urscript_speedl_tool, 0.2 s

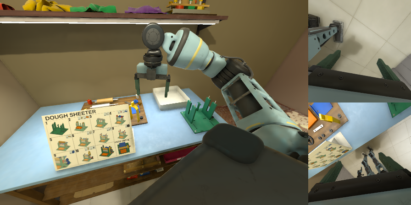R -9 232 386, -3 100 -3, 99 2 -10, 110. L -253 1021 -290, 1 100 0, -83 0 -55, 110. Base. Camera 1439, 0 59 81, 100 0 0

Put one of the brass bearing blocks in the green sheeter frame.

speedl(in_tool([0.001, -0.013, -0.001, -0.11, 0.12, -0.03]), a=5) # right
rq_move(0) # right
speedl(in_tool([0.000, 0.000, 0.000, 0.00, 0.00, 0.00]), a=5) # left
rq_move(0) # left
set_base([0.000, 0.000, 0.00])
